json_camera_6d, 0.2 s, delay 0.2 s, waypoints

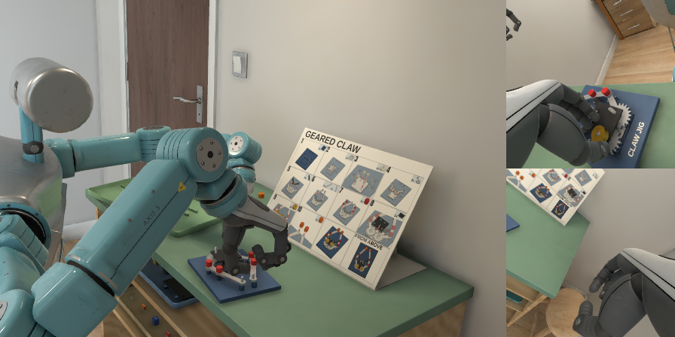R 4 154 734, -4 95 30, 90 -10 43, 8, tips 18 30 107, 18 63 108, 6 43 74. L -50 168 1167, -4 95 29, 4 -29 96, 31, tips 16 -24 124, 23 -70 125, 6 -70 126. Base. Camera 574, 5 -95 -30
{"right": {"position": [0.004, 0.154, 0.734], "rotation": [-0.441, -0.288, 0.850, 0.897, -0.097, 0.432], "gripper": 0.008, "thumb": [0.018, 0.030, 0.107], "index": [0.018, 0.063, 0.108], "middle": [0.006, 0.043, 0.074]}, "left": {"position": [-0.050, 0.168, 1.167], "rotation": [-0.998, -0.054, 0.026, 0.041, -0.293, 0.955], "gripper": 0.031, "thumb": [0.016, -0.024, 0.124], "index": [0.023, -0.070, 0.125], "middle": [0.006, -0.070, 0.126]}, "base": [0.000, 0.000, 0.000]}

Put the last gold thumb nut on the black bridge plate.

{"right": {"position": [0.004, 0.154, 0.734], "rotation": [-0.441, -0.285, 0.851, 0.897, -0.095, 0.433], "gripper": 0.009, "thumb": [0.018, 0.030, 0.107], "index": [0.018, 0.063, 0.108], "middle": [0.006, 0.043, 0.073]}, "left": {"position": [-0.047, 0.153, 1.162], "rotation": [-0.998, -0.056, 0.020, 0.035, -0.295, 0.955], "gripper": 0.031, "thumb": [0.016, -0.024, 0.124], "index": [0.024, -0.070, 0.125], "middle": [0.007, -0.069, 0.126]}, "base": [0.000, 0.000, 0.000]}
